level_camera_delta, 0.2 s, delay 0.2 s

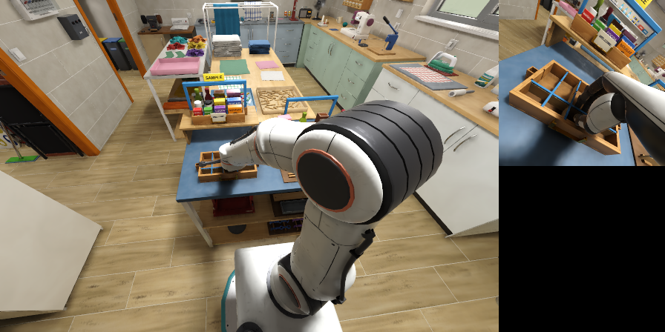R -95 639 535, -3 99 10, -10 -10 99, 11, tips 21 52 176, 33 84 178, 9 84 178, -15 58 88, -31 56 80. Base. Camera 686, 0 76 65, 100 0 0

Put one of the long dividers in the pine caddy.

R500491499500500500506t501493502i500500500m500500500r500500504l501500502 B500500500
